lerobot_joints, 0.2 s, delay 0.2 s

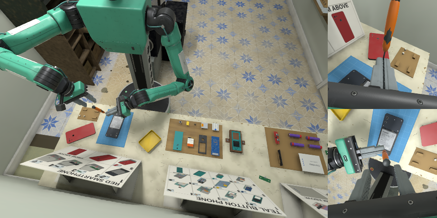R joints 95 32 -86 104 -72 83 47, 529 -49 1089, -13 27 -95, 39 -87 -30, 42. L joints 14 23 -31 121 -122 54 -25, 511 -4 948, 38 -86 -35, -91 -41 1, 1. Torso joints 659. Base. Camera 877 368 1751, -48 -8 -88, -14 99 -2
{"right_j1.pos": 95.0, "right_j2.pos": 32.4, "right_j3.pos": -85.7, "right_j4.pos": 103.6, "right_j5.pos": -72.3, "right_j6.pos": 83.2, "right_j7.pos": 47.2, "right_grip.pos": 39, "left_j1.pos": 14.4, "left_j2.pos": 22.9, "left_j3.pos": -30.8, "left_j4.pos": 120.8, "left_j5.pos": -122.3, "left_j6.pos": 53.6, "left_j7.pos": -24.6, "left_grip.pos": 1, "t1.pos": 658.9, "forward.pos": 0.0, "left.pos": 0.0, "turn_left.pos": 0.0}

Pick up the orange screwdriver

{"right_j1.pos": 94.9, "right_j2.pos": 32.6, "right_j3.pos": -85.6, "right_j4.pos": 103.9, "right_j5.pos": -72.3, "right_j6.pos": 83.0, "right_j7.pos": 47.3, "right_grip.pos": 30, "left_j1.pos": 13.6, "left_j2.pos": 22.8, "left_j3.pos": -30.6, "left_j4.pos": 120.5, "left_j5.pos": -120.2, "left_j6.pos": 50.9, "left_j7.pos": -27.3, "left_grip.pos": 3, "t1.pos": 658.9, "forward.pos": 0.0, "left.pos": -0.1, "turn_left.pos": 0.0}
